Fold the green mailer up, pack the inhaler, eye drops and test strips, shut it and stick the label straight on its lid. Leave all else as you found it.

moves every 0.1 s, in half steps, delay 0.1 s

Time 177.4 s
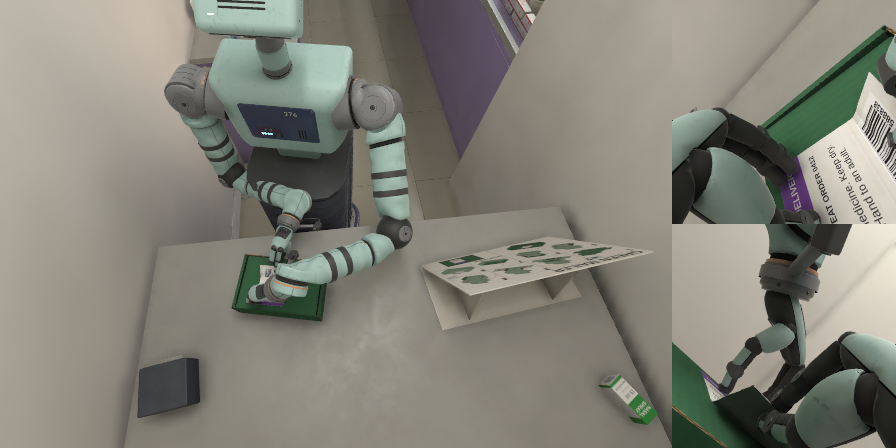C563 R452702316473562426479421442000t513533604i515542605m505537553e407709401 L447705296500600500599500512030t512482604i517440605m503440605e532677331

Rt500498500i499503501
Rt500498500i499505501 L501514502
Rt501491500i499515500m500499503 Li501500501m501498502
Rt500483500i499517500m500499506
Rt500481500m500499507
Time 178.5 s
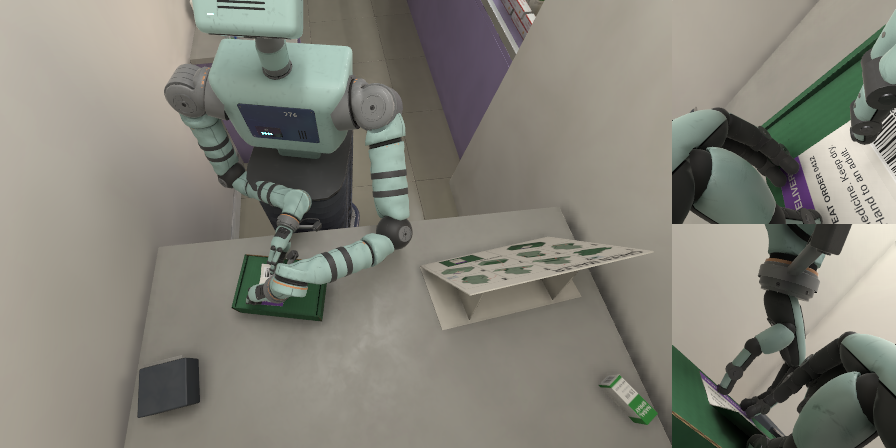C563 R452702316473561426479421443018t513517603i513560606m505536562e406709401 L447705296500600500599500512029t513482605i518440605m504440605e532677331

R511498535t501487501 Lm500495502
R511490546
R504478544e500502521 Lt500500499i500498500
R486468533e486502515
R460460521t498497500e471502512
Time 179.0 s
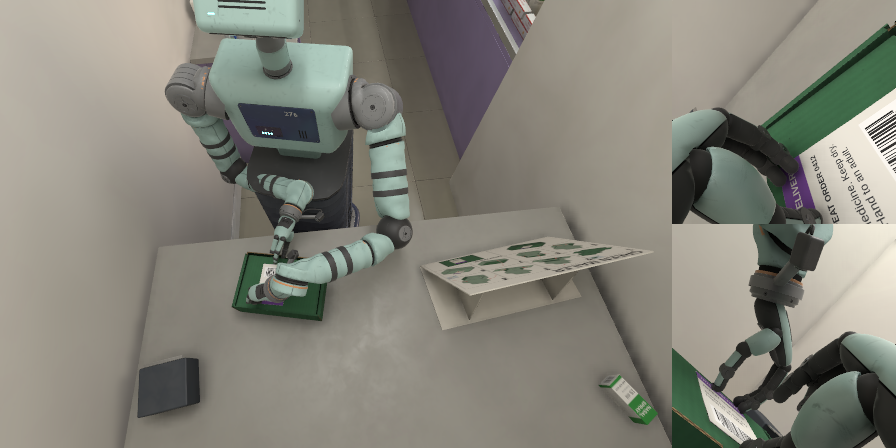C563 R454699325473561426479421442028t514508605i513559606m505537563e406710406 L447705296500600499599500512030t513482604i518439605m504440605e532677331

R428458509t499509500e447500509 Lm499495502
R396454505t499513500e420496514
R406462504e429492513 Lt500497500i500502500m500499501
R453480503t500507500 Lt500491499i500506499m500502500
Lt501485497i500509498m500504499
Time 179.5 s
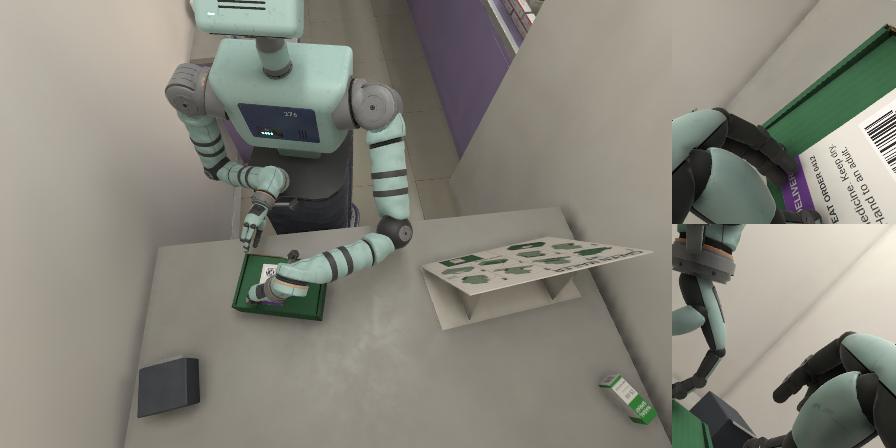C563 R435689328474562426479421442020t513516605i513559606m505537563e392709409 L447705296499600499599501512030t513483604i518440605m503440605e532677331

Lt501484496i500509498m500504499
Lt501488498i500505499m500503500
Lt500496500i500498501m500500501
Lt500498500i500496501
R496500498 Lt500500501i500495501
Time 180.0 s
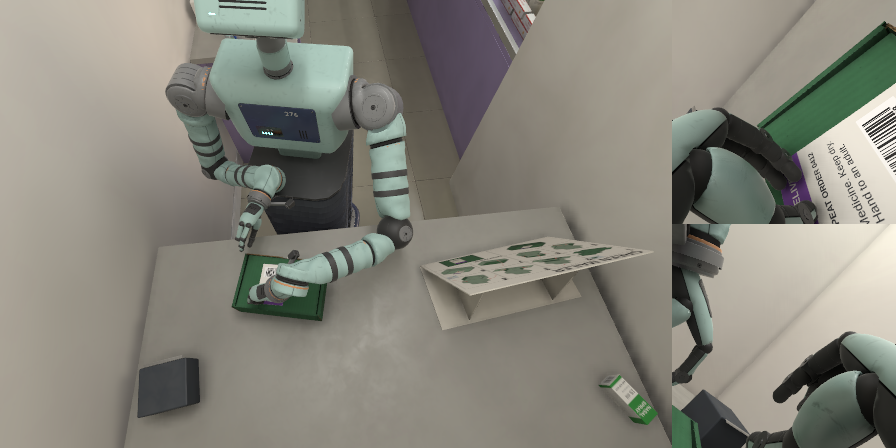C563 R434688328473562426479421442017t513519605i513559606m505537563e391709409 L447705296500600500599500512019t513477603i518447604m504444604e532677331

Lt499501500m500498501
R499498498 Li500496501m500497501
Lt499502500i500496501
Lt499502501
L500508500i500495501
L500498500t499504502i500494502m500495502e498506504
L502486506t499507501i500492501m500493501
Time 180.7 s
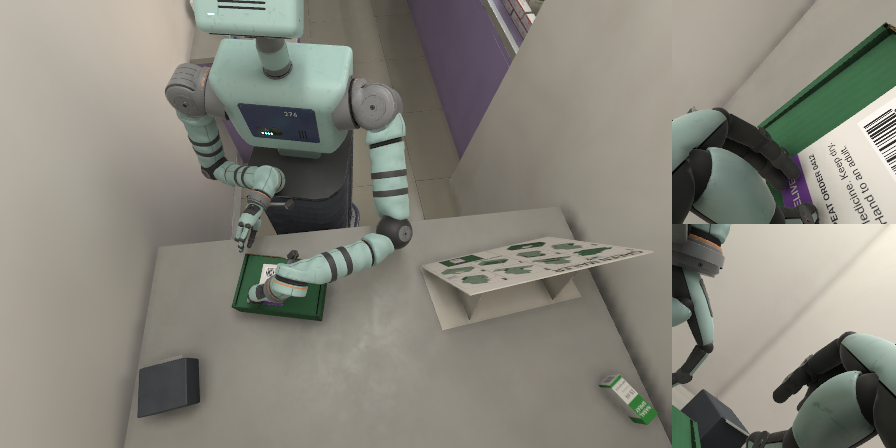C563 R433688327473562426479421442017t513519605i513559606m505537563e391709409 L447705296500600500599500512021t513478603i518445604m504444604e532677331

L511484538t499508501i500492501m500492501
L519490565t500506500i500494500
L514508551
L505520522
L501510504m500499500
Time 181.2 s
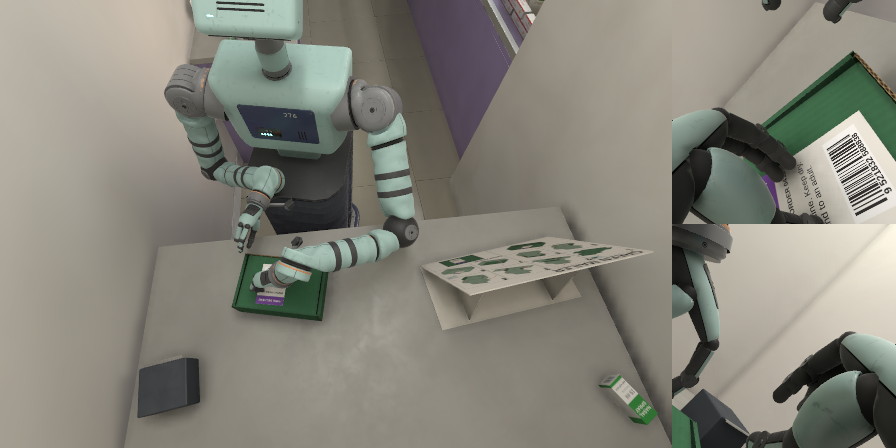C563 R433688327473561426479421442017t513519605i513559606m505537563e391709409 L450705305500600499599500512039t513487605i518435605m504435605e537680334

L500496503
L501488520
L503484537
L505494546
L505506546e508520519
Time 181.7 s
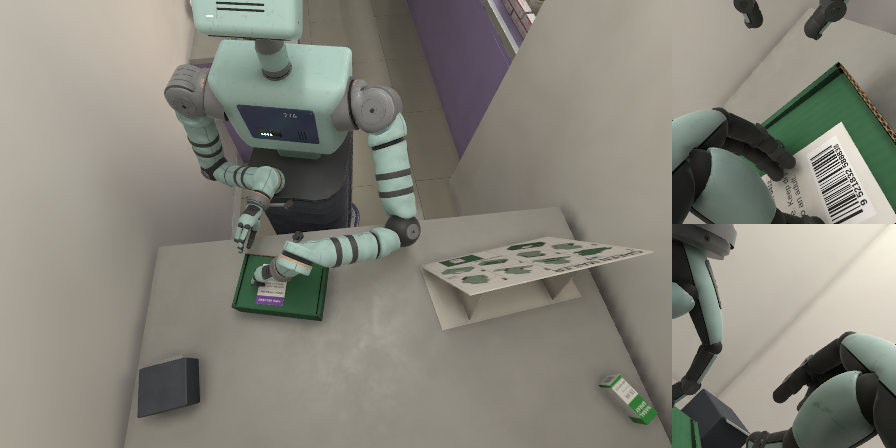C563 R433688327473562426479421442017t513519605i513559606m505537563e391709409 L450703310500600500599500512040t513487605i518434605m503434605e539680335

L502514530
L501512510
L500496500
L504476502
L528442505
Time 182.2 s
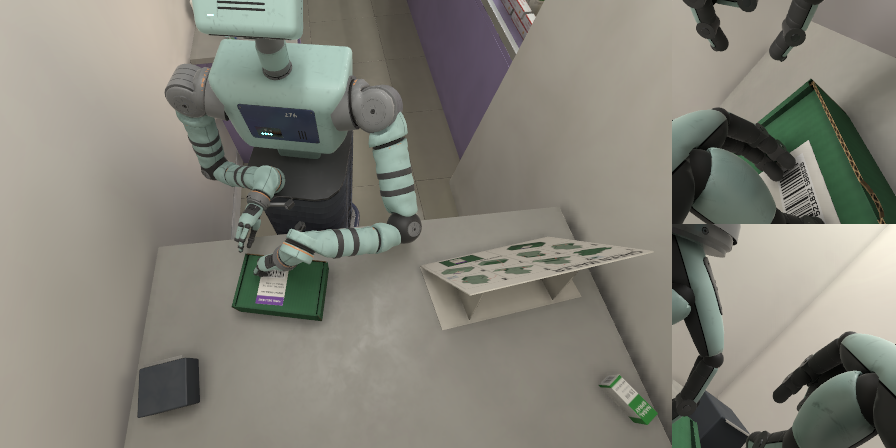C563 R433688327473562426479421442017t513519605i513559606m505537563e391709409 L451705315500600500599500512040t513487605i518434605m503434605e540683337

L556418510
L579424512500490500500
L591442511501478502500e584462518
L603462507502454499500e593470538
L603476504502436499500e594470548
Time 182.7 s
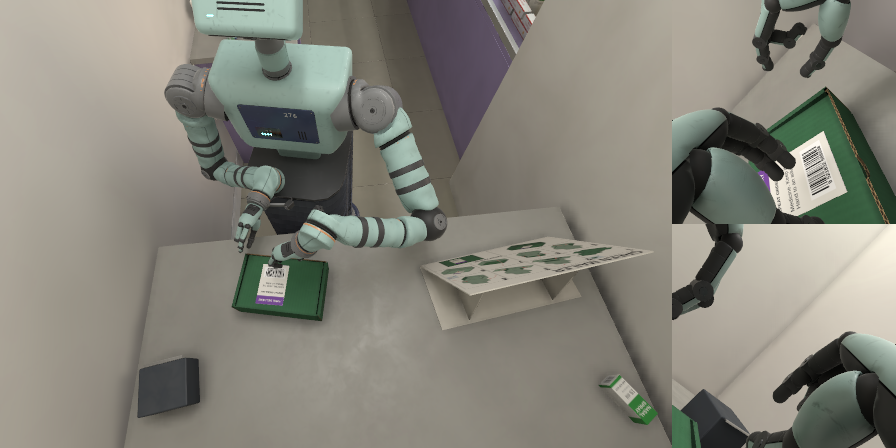C563 R433688327473562426479421442017t513519605i513559606m505537563e391709409 L467688317499600500598501520040t513487605i518434605m504434605e555672336

L564486504500454500500
L521494503
hold
hold
hold
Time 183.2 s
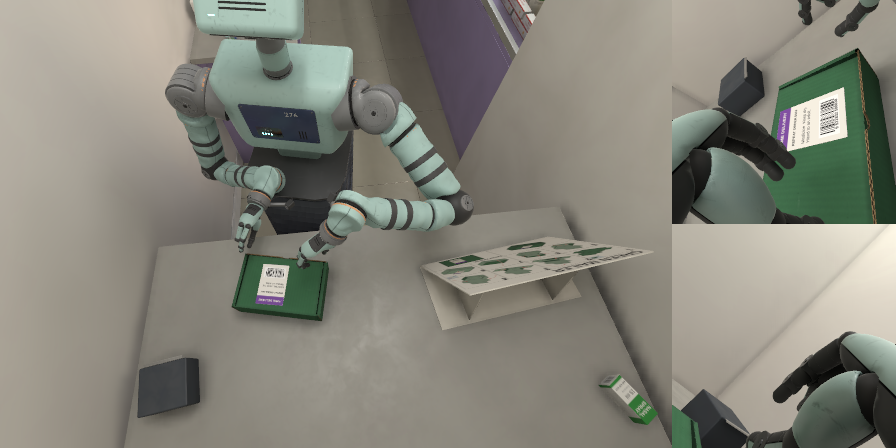C563 R433688327473562426479421442017t513519605i513559606m505537563e391709409 L481685318500600500587500550040t513487605i518434605m504434605e568668343

hold
R481486503t500495500i500506500 L518492500t500506500i500494500m500495500
R459474501t500489500i500511500 L537488497t500510500i500490500m500490500
R453472501t500485500i500515500 L544486496500498500500
R453472501 L544486496
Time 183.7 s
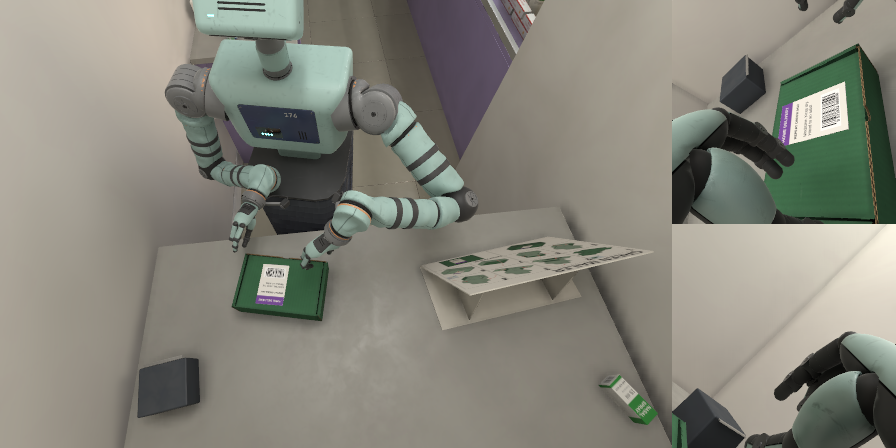C563 R429686327473562426479421442023t513515605i513564606m505537563e388708410 L485684317500600500587500549049t513491605i518429605m503430605e572666345

R453472501e465488499 L544486496
R457474500 L540486497
R474482501 L523492499e514494517
R491492502 L507496499e501504504
hold
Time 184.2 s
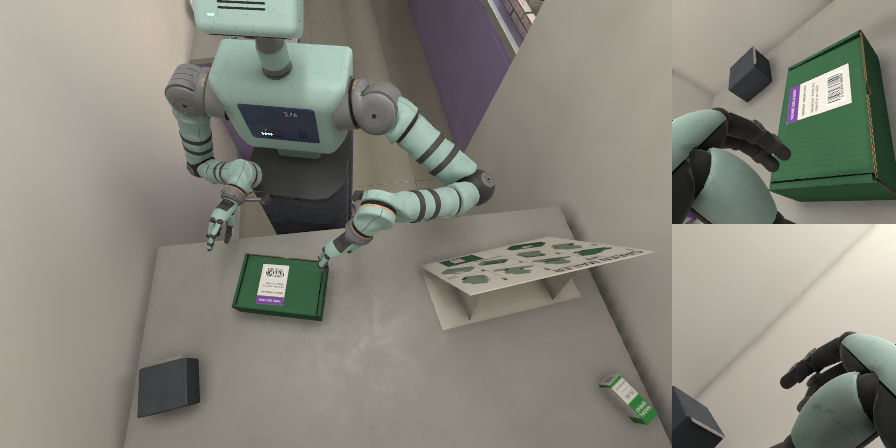C563 R418680327473562426479421442040t513503605i513575606m505537563e380706410 L496682316500600500587500550060t513497605i518425605m503424605e581661352

R498498501
L498498504
hold
hold
R498498504
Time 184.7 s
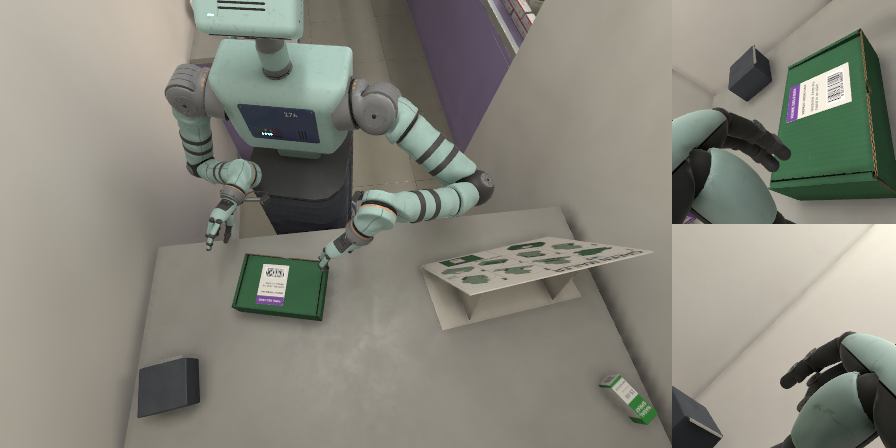C563 R418680327473562426479421442041t513503605i513575606m505537563e380706410 L496682316500600500587500550060t513497605i518425605m503424605e580661352

hold
R500498503
hold
hold
hold
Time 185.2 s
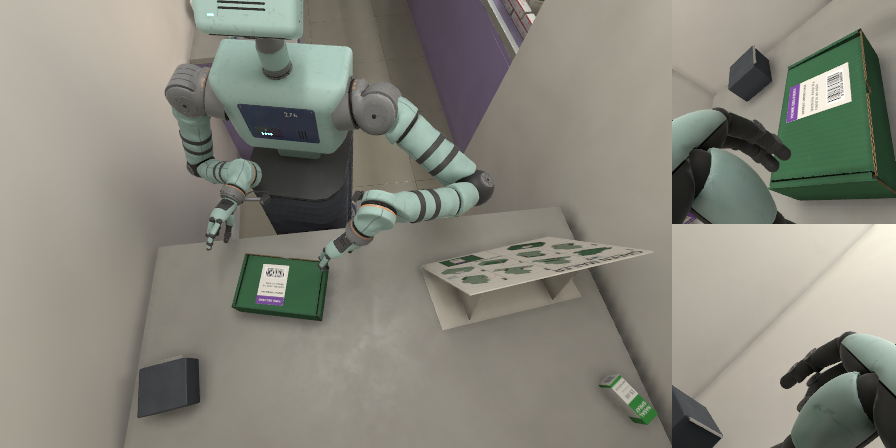C563 R418680327473562426479421442041t513503605i513575606m505537563e380706410 L496682316500600500587500550060t513497605i518425605m503424605e580661352

hold
hold
hold
hold
hold
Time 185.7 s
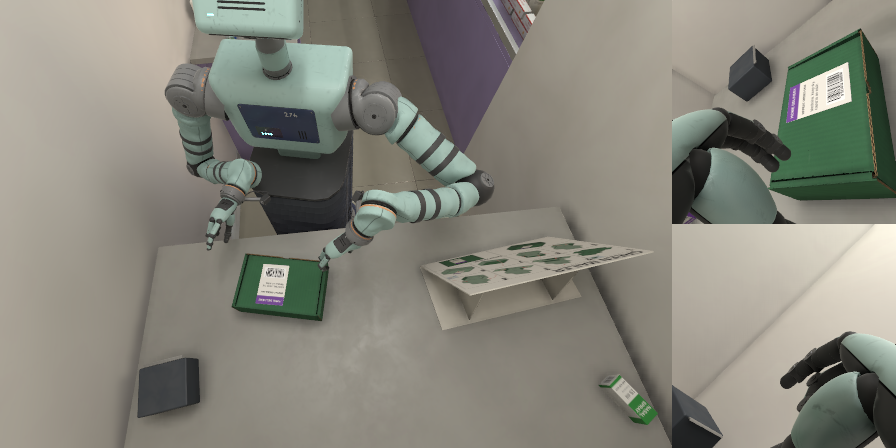C563 R418680327473562426479421442041t513503605i513575606m505537563e380706410 L496682316500600500587500550060t513497605i518425605m503424605e580661352

done
